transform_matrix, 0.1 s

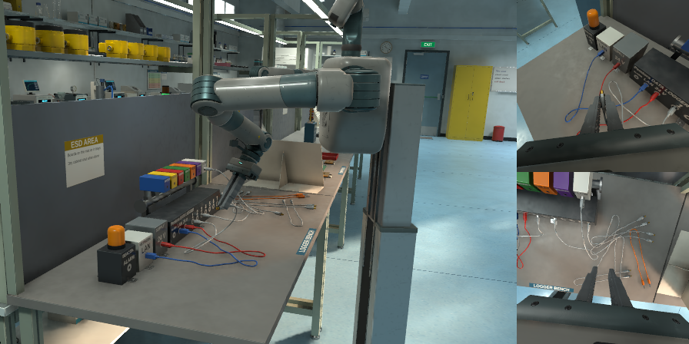R 333 -496 1148, 0 0 -100, -29 -96 0, 27. L 453 10 968, 45 36 -81, 62 -79 -1, 13. Base. Camera 392 1532 1405, -3 -98 -21, -100 3 4
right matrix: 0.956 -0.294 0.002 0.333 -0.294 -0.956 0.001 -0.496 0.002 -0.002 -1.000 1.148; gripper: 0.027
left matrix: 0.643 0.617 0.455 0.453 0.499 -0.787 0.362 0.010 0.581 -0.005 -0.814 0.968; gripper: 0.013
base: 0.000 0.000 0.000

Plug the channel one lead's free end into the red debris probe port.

right matrix: 0.956 -0.294 0.003 0.333 -0.294 -0.956 0.002 -0.496 0.002 -0.003 -1.000 1.148
left matrix: 0.773 0.327 0.544 0.475 0.267 -0.945 0.189 -0.061 0.576 -0.001 -0.818 0.987; gripper: 0.000
